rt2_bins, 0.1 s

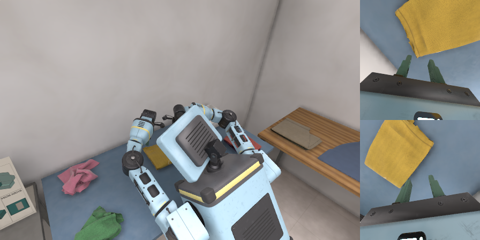R 584 -70 108, 9 13 -99, 75 -66 -2, 44. L 662 81 105, 15 4 -99, -78 62 -9, 44. Base. Camera -176 475 911, 65 -50 -57, -60 -80 2

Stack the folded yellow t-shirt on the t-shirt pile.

0 122 127 128 130 126 114 153 128 122 129 131 127 116 154 128 128 128
